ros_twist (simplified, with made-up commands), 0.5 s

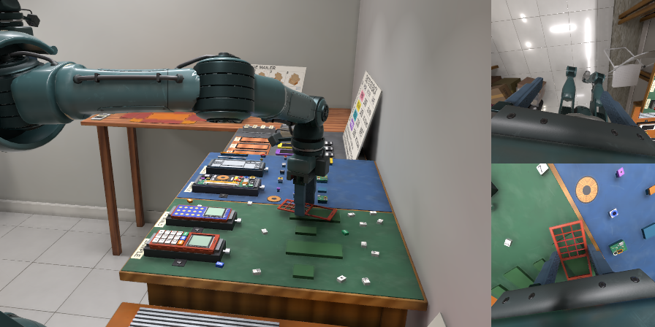R 453 -546 26, 0 0 -100, 100 1 0, 54. L 314 162 269, 0 0 -100, 0 -100 0, 110. Base. Camera -349 -828 428, 83 44 -34, 47 -88 0

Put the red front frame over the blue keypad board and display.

right_twist: {linear: {x: -0.102, y: 0.136, z: 0.050}, angular: {x: 0.00, y: 0.00, z: 0.24}}
right_gripper: {position: 0.051}
left_twist: {linear: {x: 0.000, y: 0.000, z: 0.000}, angular: {x: 0.00, y: 0.00, z: 0.00}}
left_gripper: {position: 0.110}
cmd_vel: {linear: {x: 0.000, y: 0.000}, angular: {z: 0.000}}
